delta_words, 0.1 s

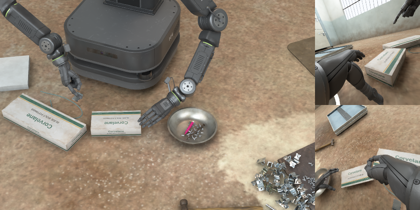R -274 1285 1394, 83 55 4, -32 53 -78, 0, tips 27 66 80, 25 93 102, 5 34 54, -8 32 49, -18 32 46. L -32 1426 1357, -62 78 1, 47 36 81, 81, tips 13 23 96, 17 -100 97, 3 -102 98, -11 -102 96, -24 -98 78. Camera 1482, 1 71 71, 100 -1 0

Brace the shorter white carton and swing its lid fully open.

R left 10 down 38 away 23 tipaway 3 cw 3 tipright 12t500500500i500500500m500500500r500500500l500500500 L left 7 down 19 tipaway 16 ccw 21 tipleft 3t500498500i500502501m500501500r500500500l500499499
